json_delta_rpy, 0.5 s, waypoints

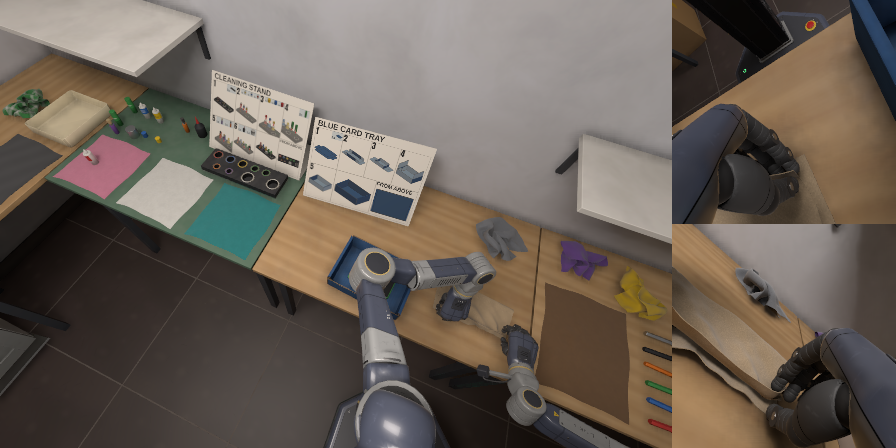R 447 -126 22, 47 -5 -88, 88 1 47, 10, tips 15 35 124, 21 62 126, 4 59 125, -12 61 122, -27 62 109. L 467 81 23, 35 5 -94, 93 13 35, 0, tips 13 -40 124, 21 -54 125, 4 -56 126, -13 -56 122, -28 -58 109. Base. Camera 61 334 1004, 48 15 -86, 37 -93 5

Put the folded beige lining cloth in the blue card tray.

{"right": {"position": {"x": -7.7, "y": -0.6, "z": 14.5}, "rotation": {"roll": 0.0, "pitch": 0.0, "yaw": 0.1}, "grip": 0.34, "thumb": {"thumb_x": 0.0, "thumb_y": -12.6, "thumb_z": 0.3}, "index": {"index_x": -0.4, "index_y": 8.3, "index_z": -0.4}, "middle": {"middle_x": -0.1, "middle_y": 11.7, "middle_z": 0.5}, "ring": {"ring_x": 0.0, "ring_y": 10.7, "ring_z": 0.1}, "little": {"little_x": -0.2, "little_y": 11.8, "little_z": 0.1}}, "left": {"position": {"x": -9.7, "y": -1.8, "z": 17.5}, "rotation": {"roll": 0.0, "pitch": 0.1, "yaw": 4.3}, "grip": 0.27, "thumb": {"thumb_x": 1.7, "thumb_y": 15.5, "thumb_z": -0.4}, "index": {"index_x": -0.5, "index_y": -15.4, "index_z": 0.0}, "middle": {"middle_x": 0.4, "middle_y": -13.2, "middle_z": -1.4}, "ring": {"ring_x": 0.2, "ring_y": -13.9, "ring_z": -0.7}, "little": {"little_x": 0.2, "little_y": -14.1, "little_z": -0.2}}, "base": {"forward": 0.0, "left": 0.2, "turn_left": 0.0}}
